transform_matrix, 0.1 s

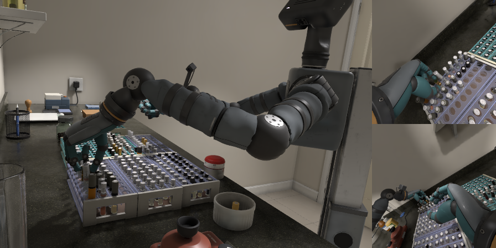R 466 199 193, -29 91 -28, 94 33 10, 26, tips 15 27 125, 24 67 125, 7 67 125, -10 40 66, -22 39 59. L 522 443 94, 8 -15 -99, -91 -42 -1, 9, tips 15 -30 124, 15 -64 126, 6 -44 70, -10 -41 63, -21 -39 56. Camera 153 969 332, 27 -94 -20, -95 -29 8
right matrix: -0.180 0.939 -0.292 0.466 0.234 0.329 0.915 0.199 0.955 0.097 -0.279 0.193; gripper: 0.026; thumb: 0.015 0.027 0.125; index: 0.024 0.067 0.125; middle: 0.007 0.067 0.125; ring: -0.010 0.040 0.066; little: -0.022 0.039 0.059
left matrix: 0.414 -0.906 0.084 0.522 -0.894 -0.422 -0.150 0.443 0.172 -0.013 -0.985 0.094; gripper: 0.009; thumb: 0.015 -0.030 0.124; index: 0.015 -0.064 0.126; middle: 0.006 -0.044 0.070; ring: -0.010 -0.041 0.063; little: -0.021 -0.039 0.056

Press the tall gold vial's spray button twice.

right matrix: -0.180 0.939 -0.292 0.467 0.234 0.329 0.915 0.199 0.955 0.096 -0.279 0.193; little: -0.021 0.039 0.059
left matrix: 0.414 -0.906 0.085 0.522 -0.894 -0.422 -0.150 0.443 0.172 -0.014 -0.985 0.106; index: 0.015 -0.063 0.126; middle: 0.007 -0.044 0.072; ring: -0.010 -0.041 0.064; little: -0.021 -0.039 0.058
